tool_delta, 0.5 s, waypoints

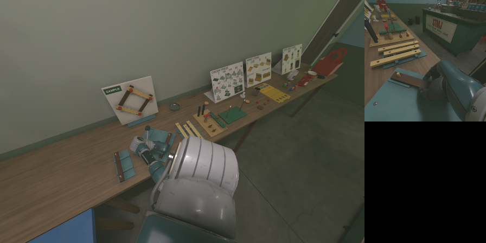R -117 753 446, 15 83 53, 96 0 -28, 11, tips 15 28 124, 15 63 125, 7 45 63, -10 43 56, -21 39 54. Base. Head -74 48. Camera 783, 0 75 66, 100 0 0

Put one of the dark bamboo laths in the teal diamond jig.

R503500504500500500489t501515495i502484495m500500500r500500499l501500500 B500500500
